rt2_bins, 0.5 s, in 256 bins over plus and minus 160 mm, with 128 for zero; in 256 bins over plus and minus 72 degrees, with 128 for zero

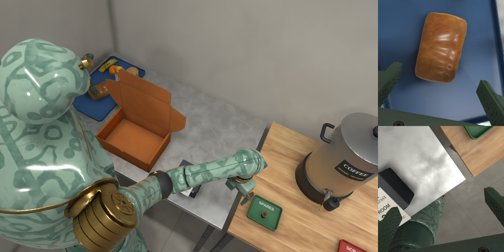R 458 -302 223, 0 0 -100, 0 -100 0, 110. L 323 540 95, 31 -1 -95, 0 -100 1, 100. Base. Camera 17 -437 1144, 43 39 -81, 77 -63 11

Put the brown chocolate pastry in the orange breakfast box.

0 128 128 128 128 128 128 0 142 130 114 128 128 128 30 128 128 128
